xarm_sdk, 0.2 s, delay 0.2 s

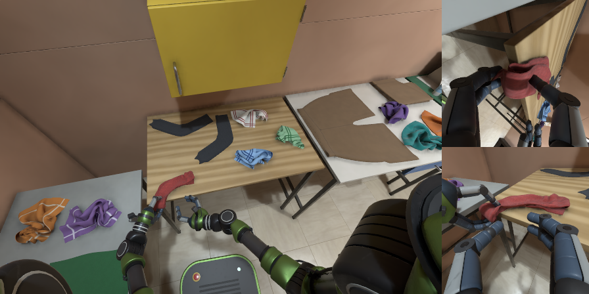R 418 115 815, 75 59 -29, 62 -79 0, 39, tips 0 -29 146, 12 28 147, -12 28 147. L 452 236 771, 72 -28 -64, 59 -23 77, 42, tips 0 31 144, 12 -29 145, -12 -29 145. Base. Head -9 54. Camera 103 -11 1678, 57 -9 -81, -15 -99 0
right.set_servo_cartesian([417.7, 115.4, 815.1, -179.7, -73.2, 38.0])
right.set_gripper_position(264)
right.move_thumb(0.0, -28.7, 145.9)
right.move_index(11.5, 27.7, 146.7)
right.move_middle(-11.5, 27.6, 147.1)
left.set_servo_cartesian([451.8, 236.2, 771.3, 129.5, 0.0, 69.1])
left.set_gripper_position(286)
left.move_thumb(0.0, 30.7, 144.3)
left.move_index(11.5, -28.6, 145.4)
left.move_middle(-11.5, -28.9, 145.5)
base.move(0.0, 0.0, 0.0)
head.move(-8.7, 54.5)

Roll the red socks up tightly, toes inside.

right.set_servo_cartesian([417.9, 115.5, 814.9, -179.7, -73.2, 38.0])
right.set_gripper_position(265)
right.move_thumb(0.0, -28.8, 145.9)
right.move_index(11.5, 27.6, 146.7)
right.move_middle(-11.5, 27.7, 147.0)
left.set_servo_cartesian([454.6, 235.0, 775.4, 135.3, -0.1, 69.2])
left.set_gripper_position(221)
left.move_thumb(0.0, 25.2, 143.5)
left.move_index(11.5, -24.8, 145.4)
left.move_middle(-11.5, -25.2, 145.5)
base.move(-0.1, 0.0, 0.0)
head.move(-8.7, 54.4)
